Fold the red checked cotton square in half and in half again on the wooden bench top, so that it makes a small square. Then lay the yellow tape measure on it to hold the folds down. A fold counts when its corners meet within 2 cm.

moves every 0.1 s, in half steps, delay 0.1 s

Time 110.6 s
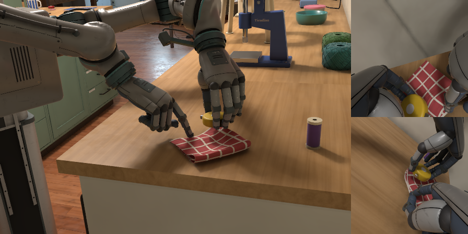C522 R487585441501600503595500470000t533578595i529610616m505529574r492526568l481528565e386509415 L516574436500600500473500596045t515486622i522426623m504426624r487437619l472435608e496531545

L508514503
L511514502
L511514502
Ri500500499 L509512501
L508510503
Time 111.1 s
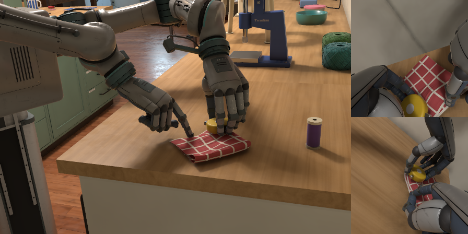C522 R487585441501600503595500470000t533578595i529610616m505529574r492526568l481528565e386509415 L519578437500600500473500596045t515486622i522426623m504426624r487437619l472435608e496532545

hold
L502506501
Ri500500501 Lt500488498
hold
hold
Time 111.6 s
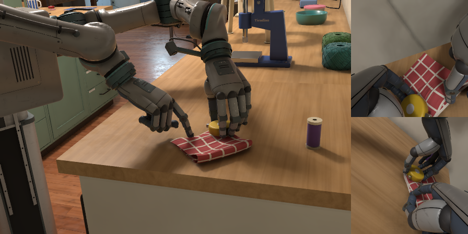C522 R487585441501600503595500470000t533578595i529611615m505529574r492526568l481528565e386509415 L519579437500600500473500596045t515486622i522426623m503426624r487437619l472435608e496533546

Ri500499500
R498500499
R497500498
R494500498
R492500497
R492500497 Lt500489498
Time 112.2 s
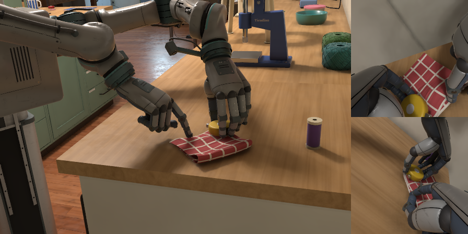C522 R486585440501600503595500470000t533578595i529610615m505529574r492526568l481528565e385508415 L519579437500600500473500596045t515486622i522426623m503426624r487437619l472435608e496533546

R493500495
R493500495
R492500497
R494500498
hold
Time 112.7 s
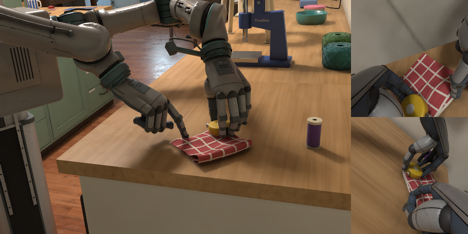C522 R485585439501600503595500470000t533578595i529610615m505529574r492526568l481528565e383508414 L519579437500600500473500596045t515486622i522426623m503426624r487437619l472435608e496533546

hold
hold
R498492499 L497494498
R496484499 L494488498
R492482494 L494484498
